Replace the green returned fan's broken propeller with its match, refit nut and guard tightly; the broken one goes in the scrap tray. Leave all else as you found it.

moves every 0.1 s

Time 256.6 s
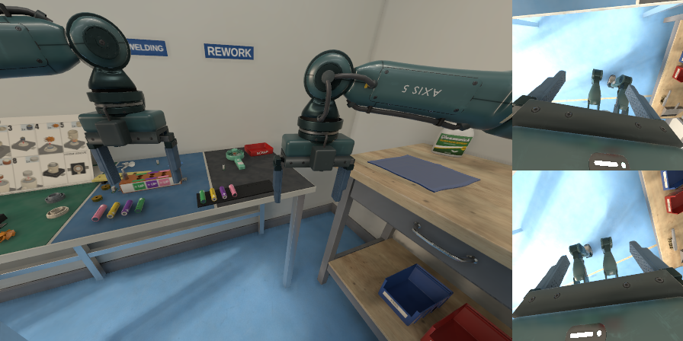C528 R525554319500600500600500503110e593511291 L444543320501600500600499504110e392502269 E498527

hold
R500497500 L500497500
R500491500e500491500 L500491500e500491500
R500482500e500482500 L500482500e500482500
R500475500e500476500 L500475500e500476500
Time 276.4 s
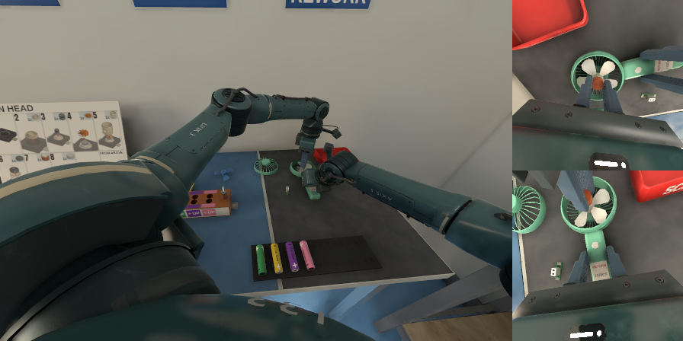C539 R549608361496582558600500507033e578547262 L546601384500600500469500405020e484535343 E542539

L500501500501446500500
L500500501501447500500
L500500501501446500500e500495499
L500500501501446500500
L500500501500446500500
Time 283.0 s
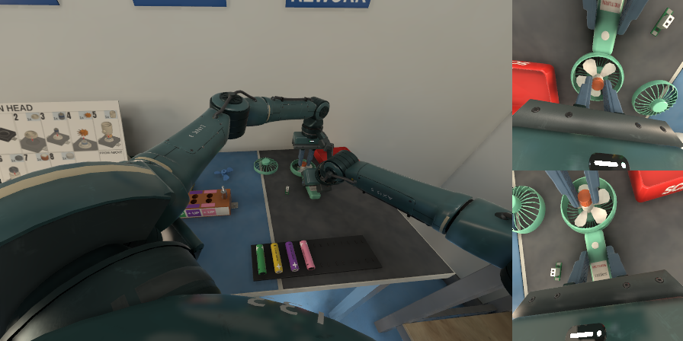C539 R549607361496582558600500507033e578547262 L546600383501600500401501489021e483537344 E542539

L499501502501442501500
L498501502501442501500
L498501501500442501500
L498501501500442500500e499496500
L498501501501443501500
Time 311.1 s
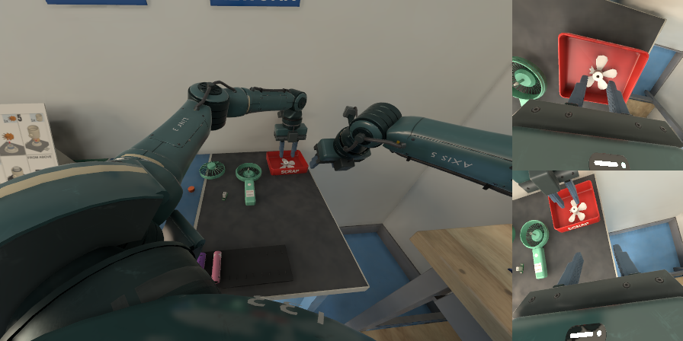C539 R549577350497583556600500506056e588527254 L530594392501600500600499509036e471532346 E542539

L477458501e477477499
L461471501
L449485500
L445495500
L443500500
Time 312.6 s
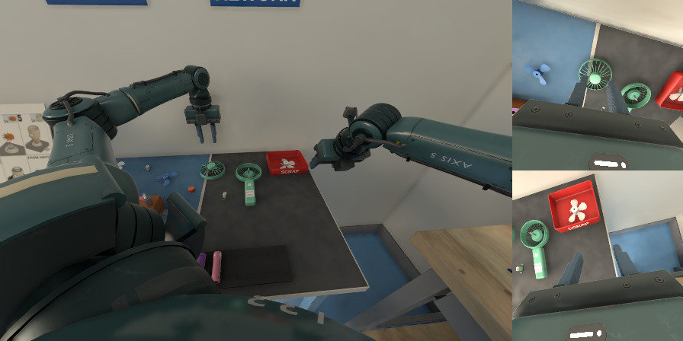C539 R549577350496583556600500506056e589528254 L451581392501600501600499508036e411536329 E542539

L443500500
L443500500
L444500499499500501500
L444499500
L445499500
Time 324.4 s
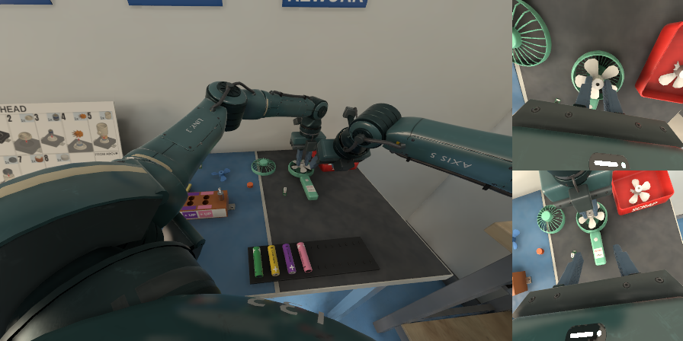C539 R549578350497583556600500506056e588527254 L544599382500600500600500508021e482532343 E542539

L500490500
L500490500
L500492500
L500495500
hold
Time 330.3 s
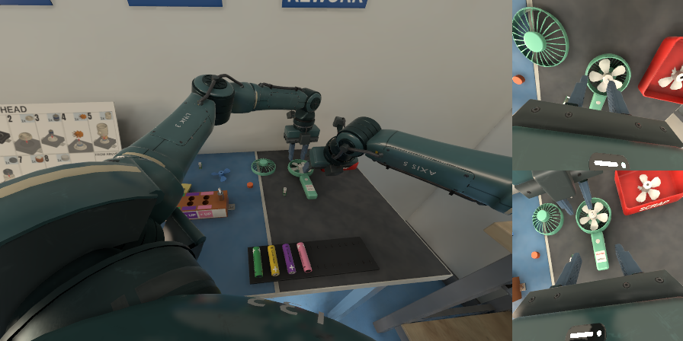C539 R547586355496583556600500507062e584533258 L535593384500600500599500513036e472528345 E542539

L448496492500495500500
R500501500 L449499485500496500500
L452500478499496500500
L455500471499496500500e447500491
L457500468500495501500e451501488
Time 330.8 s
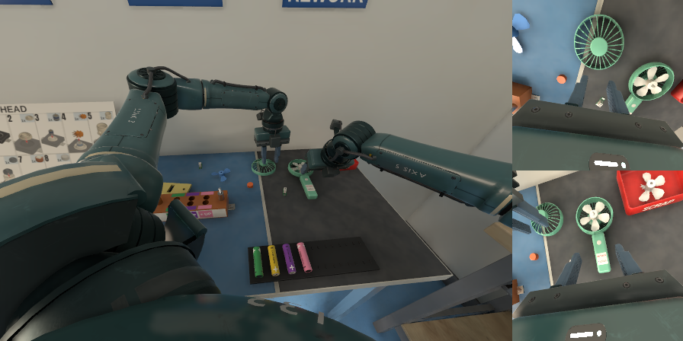C539 R546588356496583556600500507062e583534259 L509593374501600500598499521036e443525343 E542539

L458504467500495501500
L461510469499495500500
L474522479499496500500e471518490
L488529490499497501500e489515497
L496522498
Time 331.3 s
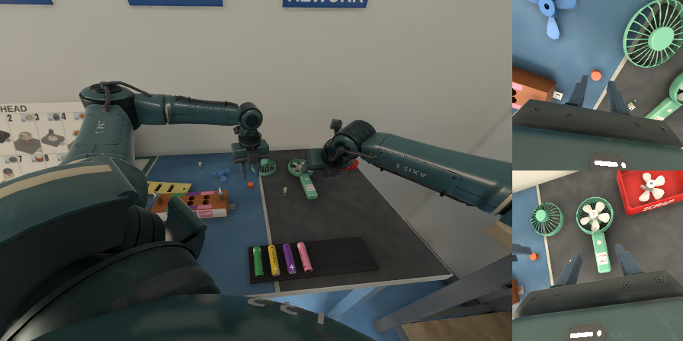C539 R546587356496583556600500507062e583534259 L494600362500600500596500528036e424532338 E542539

L499509500500499500500
hold
hold
R500500500
hold
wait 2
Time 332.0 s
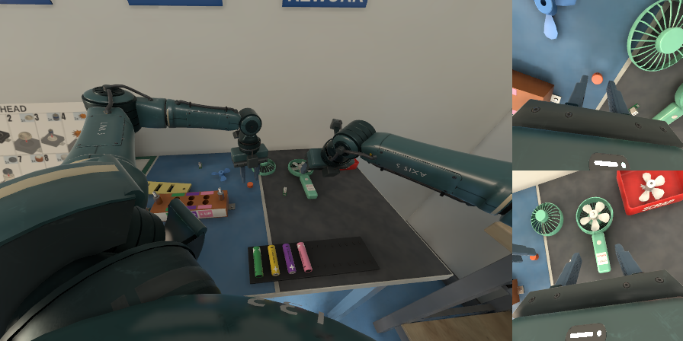C539 R546587356496583556600500507062e583534259 L493602362500600500596500529036e424533338 E542539

R500516505500501500500 L501507499
R500532509 L501514499
R500540511500501500500 L500517499
R500535509 L500513500
R499528506 L500507499
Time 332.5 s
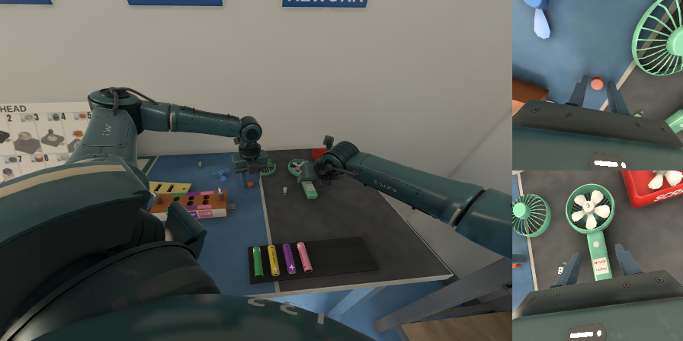C539 R546603360497583556600500506062e578542261 L494609361500600500596500529036e425534339 E542539

R500520504
R501511502
R500504501
hold
R500500500500500500460 L500500500500500500464
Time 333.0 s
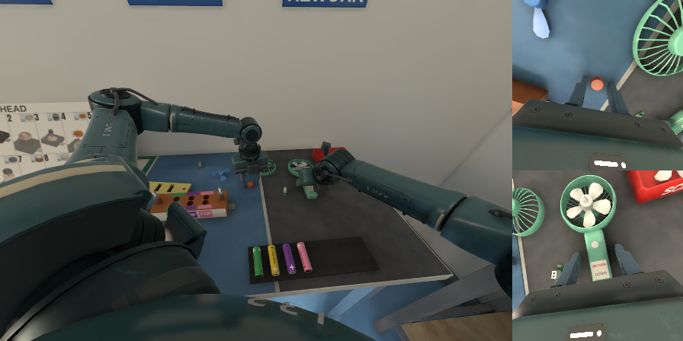C539 R546607361497583556600500506061e576546262 L494609361500600500596500529036e425534339 E542539

R500500500500500500460
R500499500500500500460
R500499500500500500460
R500500500500500500461
hold
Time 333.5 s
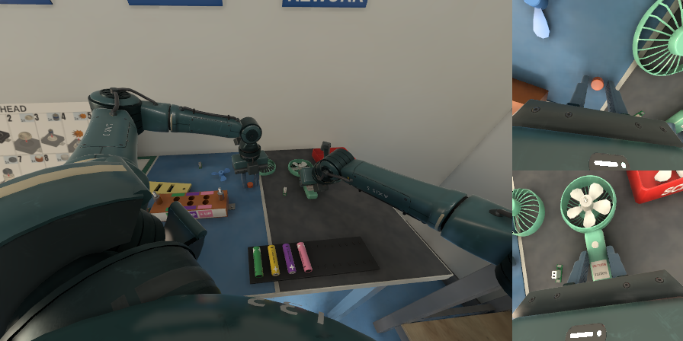C539 R546607361497582556600500506033e576546262 L494609361500600500596500529028e425534339 E542539

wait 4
R500500500
hold
hold
R500502500 L500484500500499500500
R500504500 L502467502500497500500
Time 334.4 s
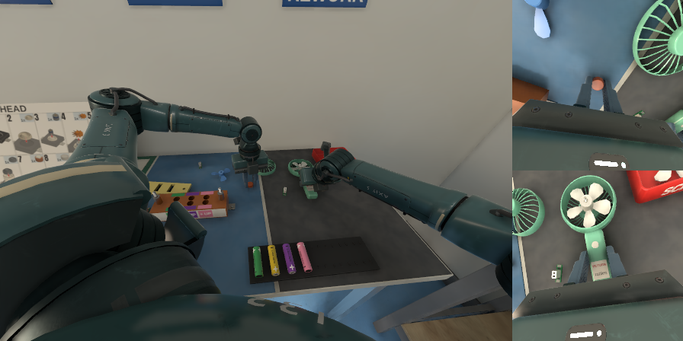C539 R546607361497583556600500506033e576546262 L494607361500600500595500530020e425534338 E542539

R500505500 L510459508500496500500
R500507500 L520463516500495501500e522483508
L532476525500494501500e537482513
L540490532500494500500e546485514
L543500534500495499500
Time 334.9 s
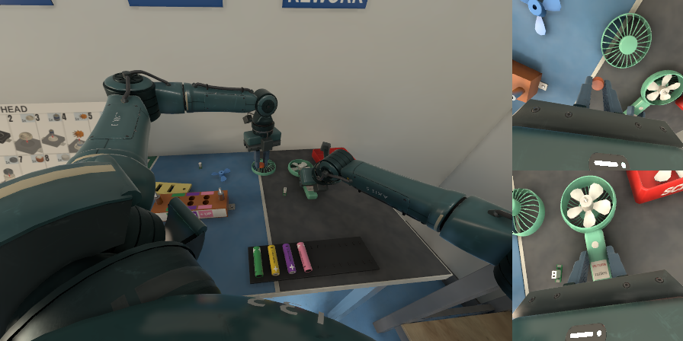C539 R546607361497582557600500506033e576546263 L506591371500600500592501539020e438527343 E542539

L545501533500496500500
L548502527501496500500
L551502520501495500500
L553502512501495499500
L552504506501495499500e555504495
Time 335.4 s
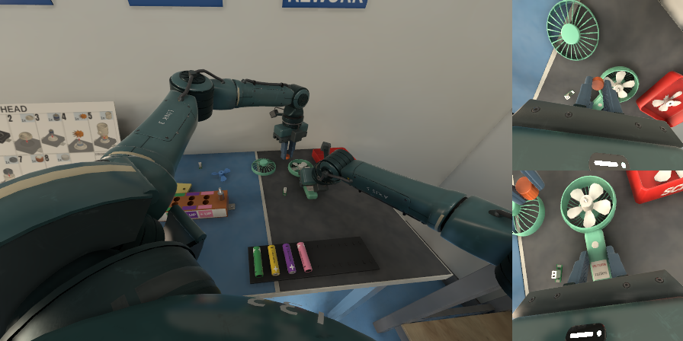C539 R546607361497582557600500506033e576546262 L531591383500600500589501546020e467528346 E542539

L542513502500496500500
L529519501500496500500
L514516501
hold
hold
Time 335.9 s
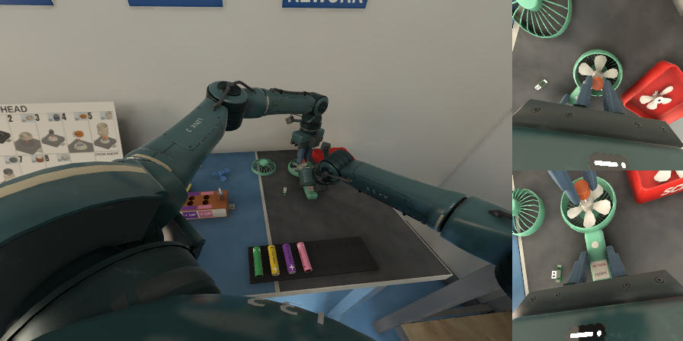C539 R546607361497582557600500506033e576546262 L544597384500600500586500551020e482532343 E542539

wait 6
L501501501
hold
hold
L500501501
hold
L500502501
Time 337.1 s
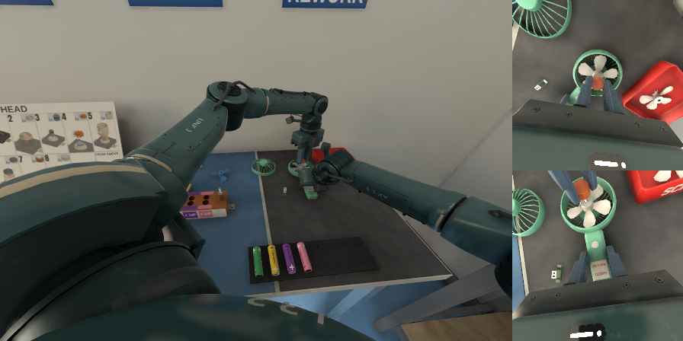C539 R546607361497582557600500506033e576546262 L544597384500600500586500551020e482532343 E542539

L500504501
L500507501
L501508501
L501508501
L501507501
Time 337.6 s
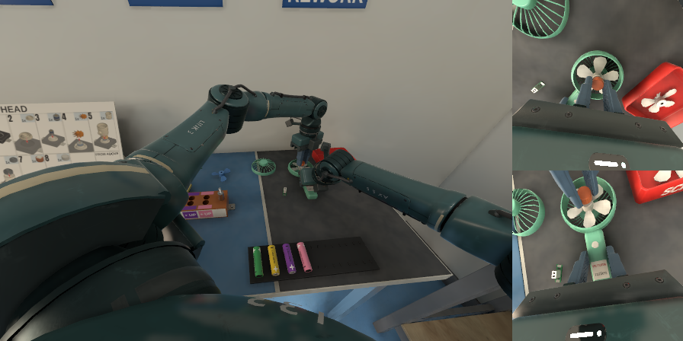C539 R547607361497582557600500506033e576546262 L544600384500600500586500551020e483533343 E542539

L500506501
L500504501
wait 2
L500504501500521500500
L500504501500543500500
L500504501499554500500e500502500
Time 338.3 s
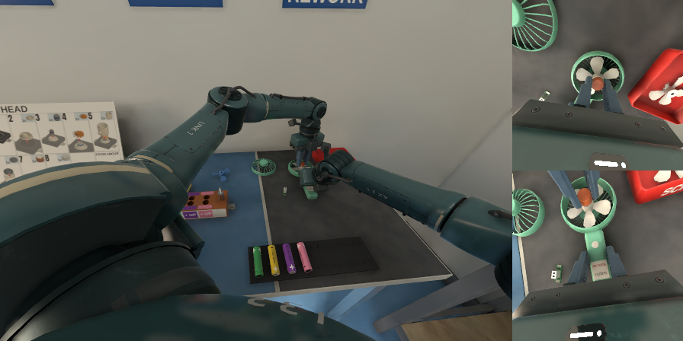C539 R547607361497582557600500506033e577546263 L544600384500600500597500525020e482535344 E542539

L500504501499554500500
L500504501499554500500
L500504501499554500500
L500503501499554500500e500501500
L500503501499555500500
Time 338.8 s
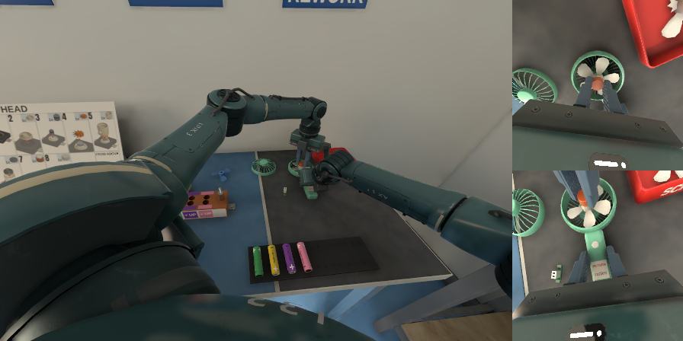C539 R547607361497582557600500506033e577546263 L544600384500600500576500435020e482535344 E542539

L500503501499555500500
L500503501499555500500
L500503501499554500500
L500503501499554500500e501500500
L500503501499554501500
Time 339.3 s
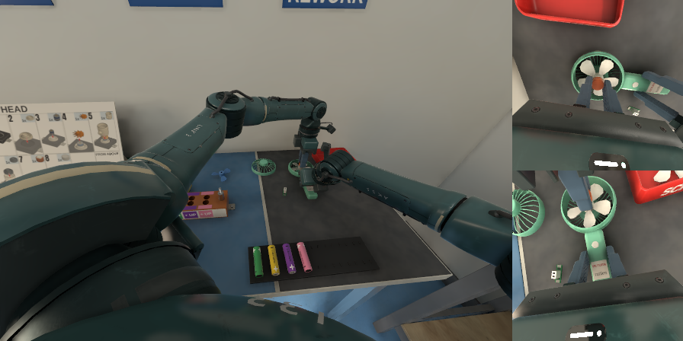C539 R547607361497582557600500506033e577546263 L544600384500600501489501401020e481537344 E542539

L500502501499554501500
L500502500499554500500
L500502500499555500500
L500502500499554501500e503500500
L500502500499554501500
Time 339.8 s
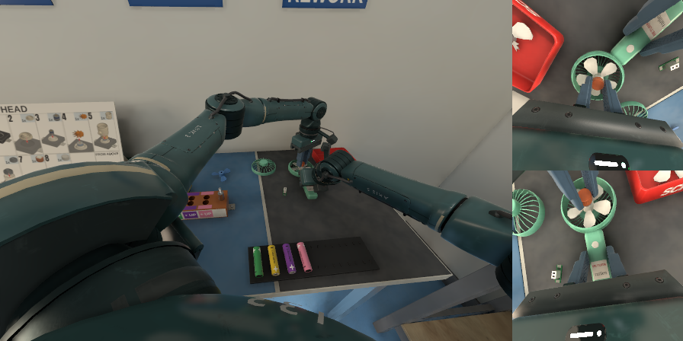C539 R547607361497582557600500506033e577546262 L544600384500600501412501453020e481537344 E542539

L500502500499554501500
L500502500498554501500
L500501500499554501500e503500500
L500501500499550501500
L500501500499532501500
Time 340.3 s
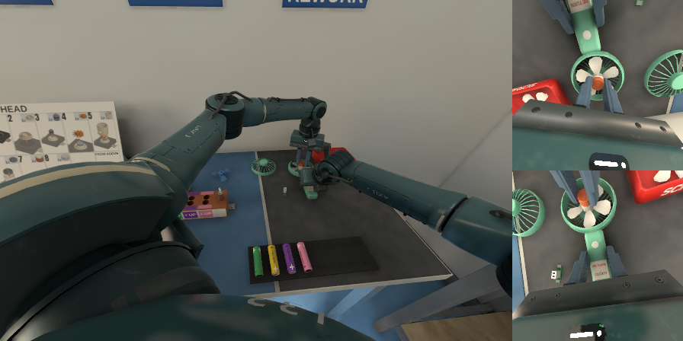C539 R547607361497582557600500506033e577546262 L544600384501600500410500544020e481538344 E542539

hold
L500501500500502501500
hold
hold
L500501500500500501511
hold
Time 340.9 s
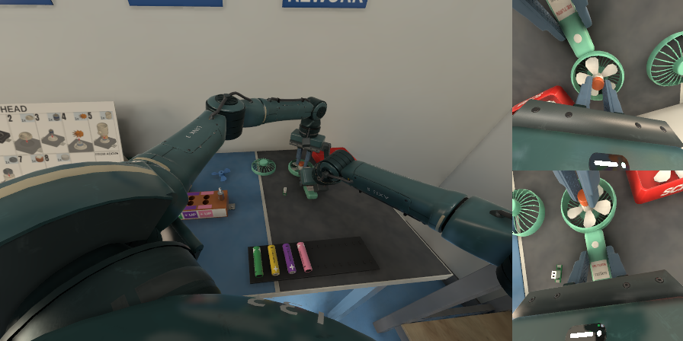C539 R547607361497582557600500506033e577546262 L544600384500600500416500554023e481538344 E542539

L500501501
hold
L500501501500496500500
L500501501500477500500
L500501501500457500500
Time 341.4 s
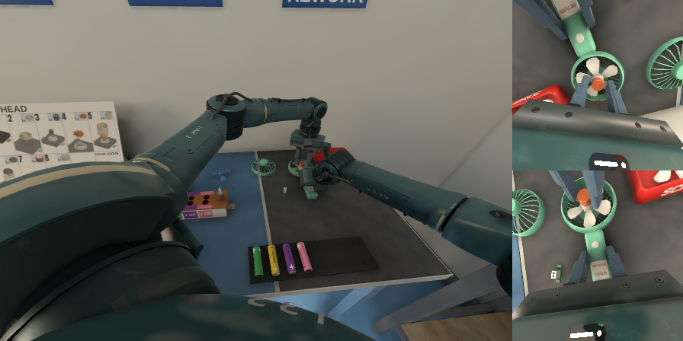C539 R547607361497582557600500506033e577546262 L544600384500600500410500543031e481538344 E542539

L500501501500446500500e500496499
L500501501501443500500
L500500501501443500500
L500501500500443500500
L500501501500443500500e502499500
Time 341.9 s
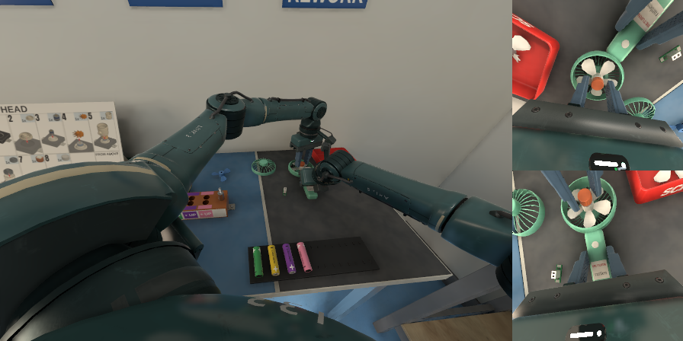C539 R547607361497582557600500506033e577546262 L544601384500600500415500447031e481538344 E542539

L500501501501443500500
L501500501501443500500
L500501501500443500500e501495499
L500501500500443500500
L500501501500444500500
